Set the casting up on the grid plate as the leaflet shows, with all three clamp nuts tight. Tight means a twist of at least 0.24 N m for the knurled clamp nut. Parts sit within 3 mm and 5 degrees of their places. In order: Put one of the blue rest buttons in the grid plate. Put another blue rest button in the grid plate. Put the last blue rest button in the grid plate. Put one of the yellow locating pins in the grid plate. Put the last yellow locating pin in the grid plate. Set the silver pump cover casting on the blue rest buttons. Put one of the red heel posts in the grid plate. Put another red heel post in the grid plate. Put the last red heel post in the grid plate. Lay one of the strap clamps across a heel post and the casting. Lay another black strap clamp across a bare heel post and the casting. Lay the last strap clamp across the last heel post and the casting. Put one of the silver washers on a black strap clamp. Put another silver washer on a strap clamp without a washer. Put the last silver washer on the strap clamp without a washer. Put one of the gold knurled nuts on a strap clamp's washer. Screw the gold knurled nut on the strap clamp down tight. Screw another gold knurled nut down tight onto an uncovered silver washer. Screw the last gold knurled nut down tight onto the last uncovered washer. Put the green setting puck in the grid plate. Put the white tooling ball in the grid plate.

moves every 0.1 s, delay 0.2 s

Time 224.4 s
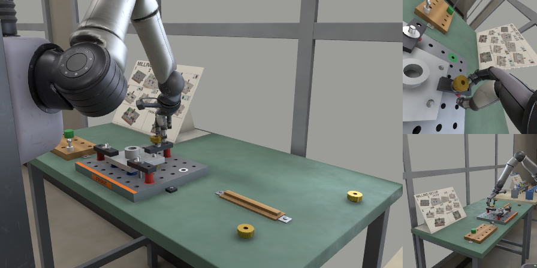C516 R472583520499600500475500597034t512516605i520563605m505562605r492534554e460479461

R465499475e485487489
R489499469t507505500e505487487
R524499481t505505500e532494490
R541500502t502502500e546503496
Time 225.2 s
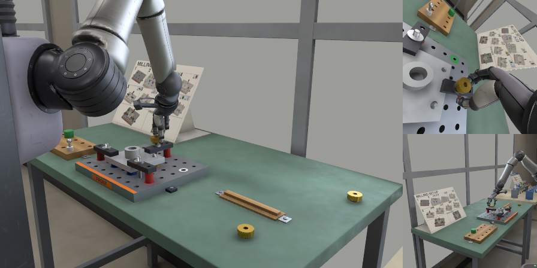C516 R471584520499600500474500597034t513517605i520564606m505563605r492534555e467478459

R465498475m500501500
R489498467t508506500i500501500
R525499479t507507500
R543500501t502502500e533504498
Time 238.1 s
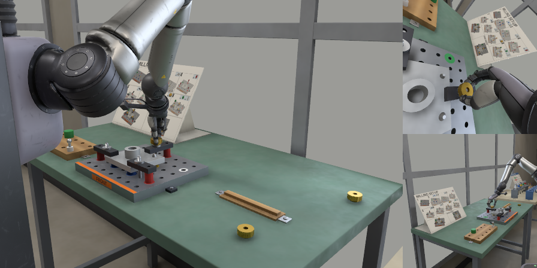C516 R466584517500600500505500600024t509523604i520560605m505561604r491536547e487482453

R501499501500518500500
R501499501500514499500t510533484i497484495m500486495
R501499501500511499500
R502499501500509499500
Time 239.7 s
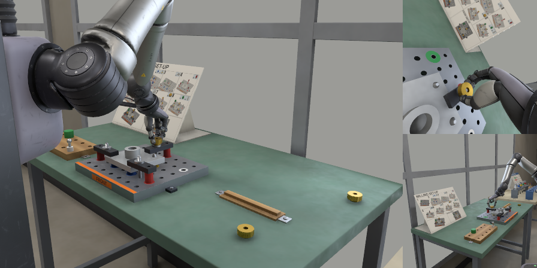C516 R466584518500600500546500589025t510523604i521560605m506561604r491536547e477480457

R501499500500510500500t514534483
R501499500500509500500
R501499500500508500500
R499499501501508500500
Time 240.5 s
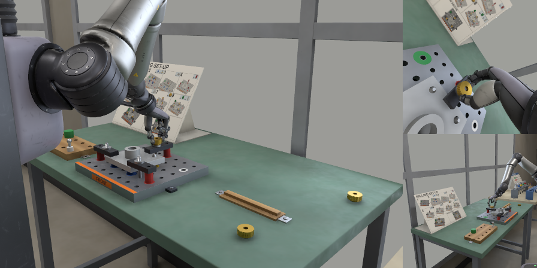C516 R467585517499600500564500577023t511523604i520560605m506559604r491536547e474481459

R499499502500517500500
R499499502500514500500
R499499502500511500500t516534483
R499499502500509500500
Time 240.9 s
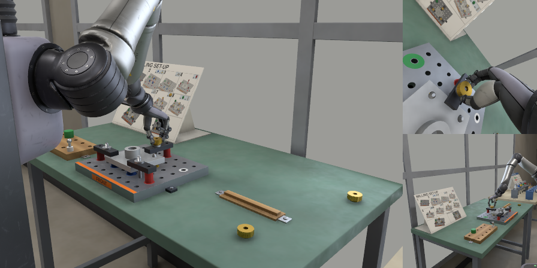C516 R467585517499600500576500565023t509524604i520560605m505558604r491536547e471481461

R499499502500508500500
R499499502500508500500
R499499502500508500500t518534482
R499500500500498500500
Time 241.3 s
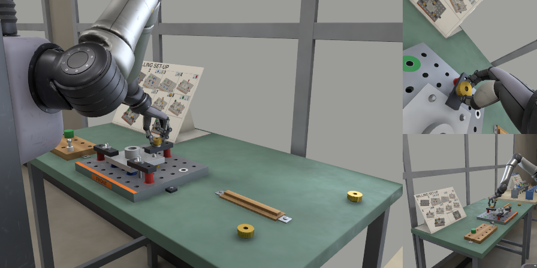C516 R467585517500600500581501559023t509524604i520560605m505558604r491536547e470482462

hold
hold
hold
hold
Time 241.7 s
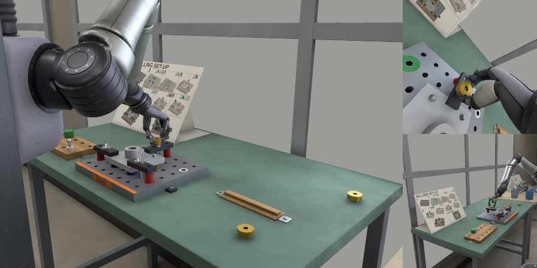C516 R467585517500600500579500561023t510524604i520560605m505558604r491536547e470482461

Rt510518494i498490498m500495498
Rt499500500i500499500m500499500
Rt500498500i500501500m500501500
Rt501497500i500503500m500503500
Rt502497500i500504500m500504500
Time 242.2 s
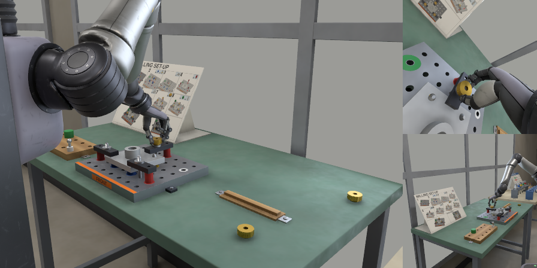C516 R467585517500600500579500561025t509523604i521561605m505559604r491536547e471482461

Rt502491500i500506500m500507501r500499502
Rt503491500i499504500r500499504
Rt502494500i499500500m500502501r500500505
Rt502498500r501499505
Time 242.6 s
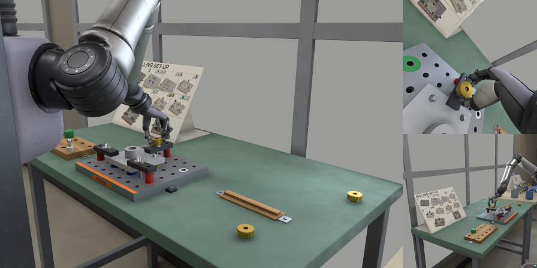C516 R467585517499600500580501560036t510517604i521566605m505565604r491535548e471482462

Rr501499504
Rr500499504
hold
hold
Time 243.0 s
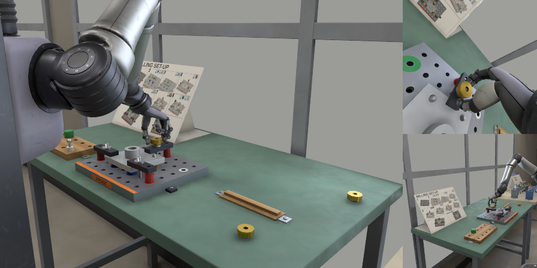C516 R467585517499600500580501560040t512513604i520565605m505565605r492534554e471482462

R506487497500501500500i500501500
R515476493
R533470486500503500500
R549472478500504500500m500501500
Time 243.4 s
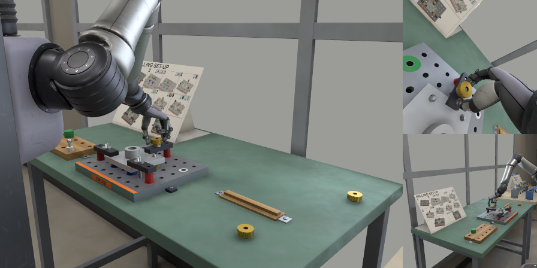C516 R467583517499600500580501560040t513513604i520565605m505565605r491534556e472480460

R561480473500506500500
R567488470500506500500
R569494469500506500500
R570497469500506499500
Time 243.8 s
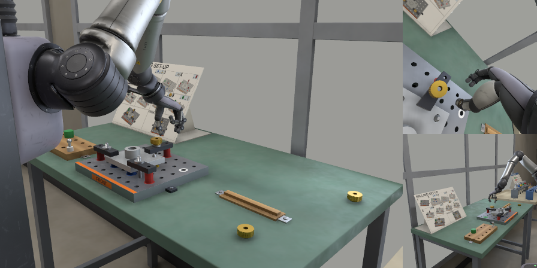C516 R482575511499600500583501556041t513513604i520566605m505566605r491534556e482475449

R571499469500506499500
R571499468500507499500
R571499468500507500500
R571499469500507500500
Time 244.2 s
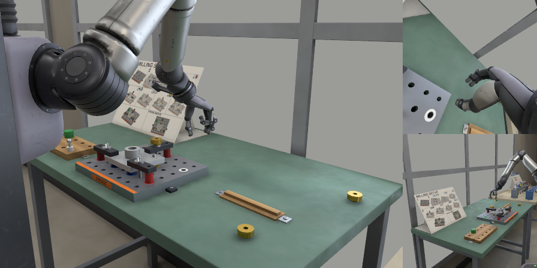C516 R504574501499600500586500551041t513513604i520566605m505566605r491534556e492474438

R571500469499506499500
R571500469499506499500
R571500469499506499500
R571499469500507499500
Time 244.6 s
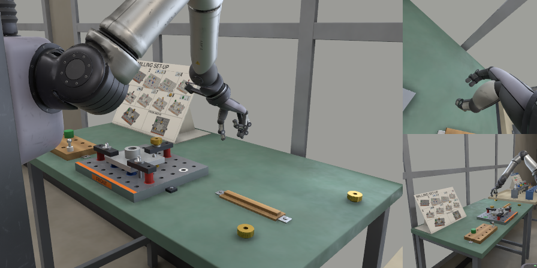C516 R527574492499600500589501545041t513513604i520566605m505566605r491534556e499476429

R571499468500507499500
R571499468500507499500
R571498468500506499500e521519481
R571499469500506499500
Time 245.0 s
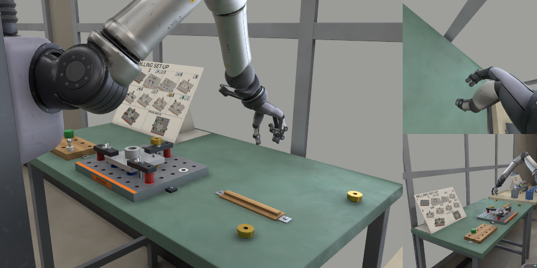C516 R549575482499600500592501538041t513513604i520566605m505566605r491534556e505479423

R571501469500506500500
R571506470500506500500
R568515471500506499500
R563527473500506499500
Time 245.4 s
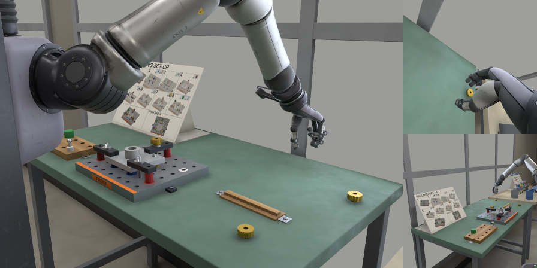C516 R574575471499600500595501531041t513513604i520566605m505566605r491534556e513488416

R552542477500505499500
R539553482
R524554487500502499500
R512546492
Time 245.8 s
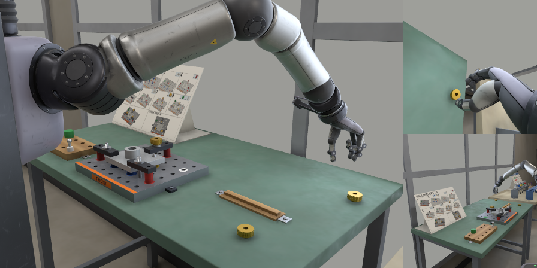C516 R591584464499600500596501527041t513513604i520566605m505566605r491534556e520504414

R504530496
hold
hold
hold
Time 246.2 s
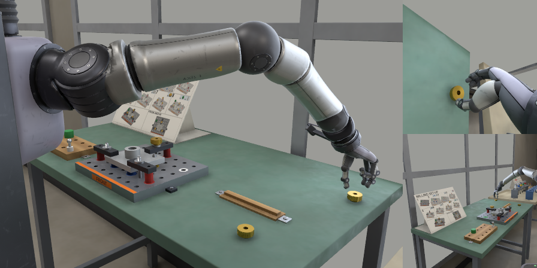C516 R595597461500600500597500525041t513513604i520566605m505566605r491534556e522513417

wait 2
R498499500
R498500500
R498504500
R498509501
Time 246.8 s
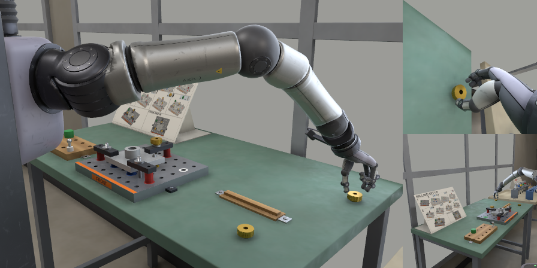C516 R595598461500600500597500525041t513513604i520566605m505566605r491534556e522513417

R498512501t500505500i500498500m500498500r500500499
R498513501t500502500r501500500
Rt500505500i500498500
R498504500t500499500i500501500m500501500
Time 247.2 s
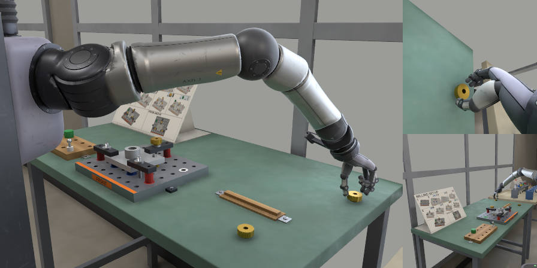C516 R595602462500600500597500525037t513515604i520565605m505565605r491534555e522515419

Ri500499500m500500501
Rt500502500i500496500m500496500
hold
Rt500504501i500495500m500495500
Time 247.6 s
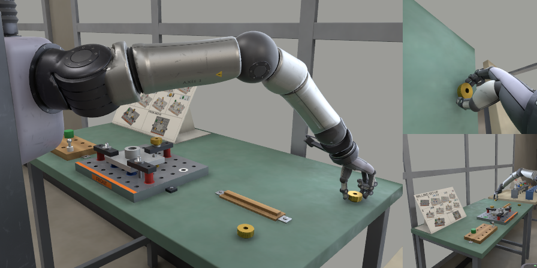C516 R595603462500600500597500525036t513515604i520563605m505564605r492534555e522516419

Rt500503500i500495500m500495500
Rt500503500m500495500
Rt500501500i500499500m500499500
Rt500506499i500499499m500498499r499500499
Rt501511498i499497499m500496498r499500497
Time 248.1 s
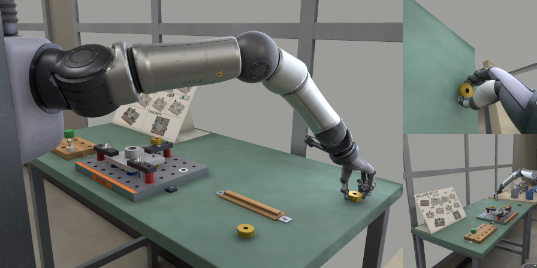C516 R595603462500600500597500525028t513518605i520559605m505559606r492534555e522516419

Rt501514497i499495499m500495498
Rt501512497
Rt500512497i500494499m500493498r500500498
Rr500500498
Rr500500498
